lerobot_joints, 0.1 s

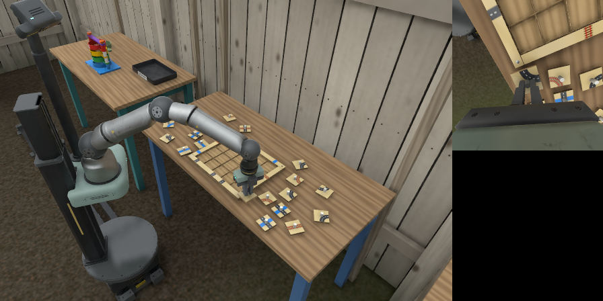R joints 19 54 -25 59 21 71 42, 616 -347 852, 0 0 -100, 99 11 0, 10. Torso joints 412. Base. Camera 285 -1169 1809, 22 74 -64, 96 -28 0
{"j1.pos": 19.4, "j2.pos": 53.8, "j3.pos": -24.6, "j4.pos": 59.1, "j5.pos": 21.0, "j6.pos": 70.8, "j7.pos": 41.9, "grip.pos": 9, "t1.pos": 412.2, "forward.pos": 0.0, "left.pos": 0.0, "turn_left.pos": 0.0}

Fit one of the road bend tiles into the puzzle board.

{"j1.pos": 17.9, "j2.pos": 50.8, "j3.pos": -21.5, "j4.pos": 62.3, "j5.pos": 17.9, "j6.pos": 69.7, "j7.pos": 29.4, "grip.pos": 0, "t1.pos": 412.1, "forward.pos": 0.0, "left.pos": 0.0, "turn_left.pos": 0.0}
